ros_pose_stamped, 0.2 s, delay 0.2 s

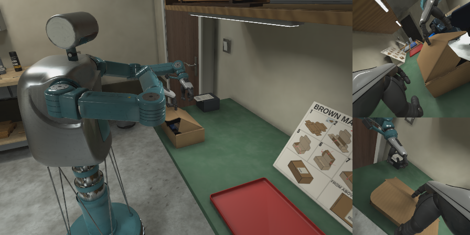R 435 17 1010, -10 12 -99, 97 22 -7, 59, tips 15 -3 124, 15 97 125, 7 44 74. L 575 200 959, -6 -27 -96, -38 89 -23, 23, tips 16 -20 106, 16 -74 108, 6 -44 74. Base. Camera 341 -1019 1496, 12 88 -46, 99 -16 -5
right_pose: {position: {x: 0.4351, y: 0.0174, z: 1.0100}, orientation: {x: -0.625, y: -0.777, z: -0.017, w: 0.076}}
right_gripper: {position: 0.0588}
right_thumb: {thumb_x: 0.0153, thumb_y: -0.0033, thumb_z: 0.1242}
right_index: {index_x: 0.0152, index_y: 0.0973, index_z: 0.1250}
right_middle: {middle_x: 0.0065, middle_y: 0.0437, middle_z: 0.0745}
left_pose: {position: {x: 0.5747, y: 0.1996, z: 0.9589}, orientation: {x: 0.189, y: -0.972, z: 0.129, w: 0.056}}
left_gripper: {position: 0.0233}
left_thumb: {thumb_x: 0.0165, thumb_y: -0.0203, thumb_z: 0.1062}
left_index: {index_x: 0.0164, index_y: -0.0735, index_z: 0.1076}
left_middle: {middle_x: 0.0060, middle_y: -0.0437, middle_z: 0.0744}
base: {forward: 0.0000, left: 0.0000, turn_left: 0.000}

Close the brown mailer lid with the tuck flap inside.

right_pose: {position: {x: 0.4347, y: 0.0170, z: 1.0097}, orientation: {x: -0.625, y: -0.777, z: -0.016, w: 0.078}}
right_thumb: {thumb_x: 0.0153, thumb_y: -0.0035, thumb_z: 0.1241}
right_index: {index_x: 0.0152, index_y: 0.0956, index_z: 0.1262}
right_middle: {middle_x: 0.0065, middle_y: 0.0437, middle_z: 0.0737}
left_pose: {position: {x: 0.5944, y: 0.1212, z: 0.9198}, orientation: {x: 0.112, y: -0.989, z: 0.078, w: 0.061}}
left_gripper: {position: 0.0230}
left_thumb: {thumb_x: 0.0166, thumb_y: -0.0205, thumb_z: 0.1060}
left_index: {index_x: 0.0164, index_y: -0.0736, index_z: 0.1075}
left_middle: {middle_x: 0.0060, middle_y: -0.0437, middle_z: 0.0746}
base: {forward: 0.0000, left: -0.0001, turn_left: 0.000}
